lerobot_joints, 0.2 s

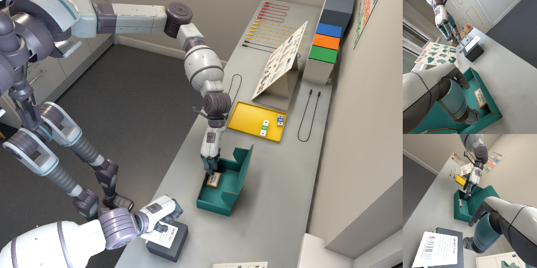R joints 82 62 -83 111 85 -36 -29, 646 -172 946, 21 7 -98, 33 93 14, 19, tips 21 30 153, 23 86 155, 8 54 93. L joints 84 50 -87 99 91 -42 -48, 689 132 886, 22 1 -98, -9 100 -1, 44, tips 22 -14 153, 21 -103 155, 9 -55 93. Torso joints 522. Base. Camera 890 -460 1878, -24 56 -79, 92 38 -1
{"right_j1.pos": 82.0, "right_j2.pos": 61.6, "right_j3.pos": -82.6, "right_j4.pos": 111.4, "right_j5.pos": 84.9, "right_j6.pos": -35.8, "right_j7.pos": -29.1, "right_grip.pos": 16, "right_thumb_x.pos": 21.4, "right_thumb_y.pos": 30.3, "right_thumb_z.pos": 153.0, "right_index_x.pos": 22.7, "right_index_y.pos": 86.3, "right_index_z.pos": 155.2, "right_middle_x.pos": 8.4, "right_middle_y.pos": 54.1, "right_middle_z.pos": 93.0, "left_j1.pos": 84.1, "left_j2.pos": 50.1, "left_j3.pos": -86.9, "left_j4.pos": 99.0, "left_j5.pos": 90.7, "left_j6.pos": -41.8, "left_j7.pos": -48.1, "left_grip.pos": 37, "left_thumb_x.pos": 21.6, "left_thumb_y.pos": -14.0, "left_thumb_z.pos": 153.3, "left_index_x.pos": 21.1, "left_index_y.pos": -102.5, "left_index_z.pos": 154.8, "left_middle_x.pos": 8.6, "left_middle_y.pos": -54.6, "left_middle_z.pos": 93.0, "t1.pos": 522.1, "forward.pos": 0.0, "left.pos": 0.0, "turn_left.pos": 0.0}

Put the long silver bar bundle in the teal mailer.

{"right_j1.pos": 82.0, "right_j2.pos": 61.5, "right_j3.pos": -82.6, "right_j4.pos": 111.4, "right_j5.pos": 84.8, "right_j6.pos": -35.8, "right_j7.pos": -29.0, "right_grip.pos": 17, "right_thumb_x.pos": 21.5, "right_thumb_y.pos": 30.0, "right_thumb_z.pos": 153.0, "right_index_x.pos": 22.4, "right_index_y.pos": 86.2, "right_index_z.pos": 155.0, "right_middle_x.pos": 8.3, "right_middle_y.pos": 54.9, "right_middle_z.pos": 92.8, "left_j1.pos": 83.8, "left_j2.pos": 55.5, "left_j3.pos": -85.4, "left_j4.pos": 100.4, "left_j5.pos": 95.8, "left_j6.pos": -43.6, "left_j7.pos": -53.8, "left_grip.pos": 28, "left_thumb_x.pos": 21.5, "left_thumb_y.pos": -19.1, "left_thumb_z.pos": 153.3, "left_index_x.pos": 21.1, "left_index_y.pos": -97.1, "left_index_z.pos": 154.8, "left_middle_x.pos": 8.6, "left_middle_y.pos": -53.9, "left_middle_z.pos": 92.3, "t1.pos": 522.6, "forward.pos": 0.1, "left.pos": -0.1, "turn_left.pos": 0.0}
